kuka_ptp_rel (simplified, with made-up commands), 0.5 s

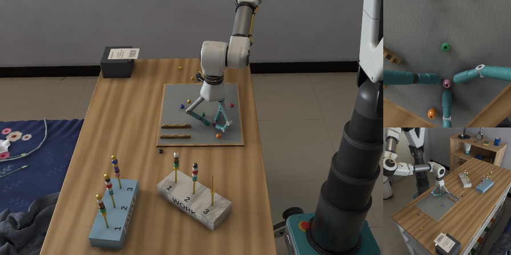R joints 54 54 -94 121 54 -74 -107, 413 -206 790, 0 0 -100, -100 0 0, 24, tips 0 -19 167, 16 9 167, -16 9 168. Torso joints 460. Base. Camera 552 836 1729, -4 -75 -66, -100 9 -4

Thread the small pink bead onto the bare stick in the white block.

GRIP(7.7)
SET_thumb({thumb_x 0.0, thumb_y 9.3, thumb_z 0.0})
SET_index({index_x -7.4, index_y -3.7, index_z 0.0})
SET_middle({middle_x 8.6, middle_y -5.8, middle_z 0.1})
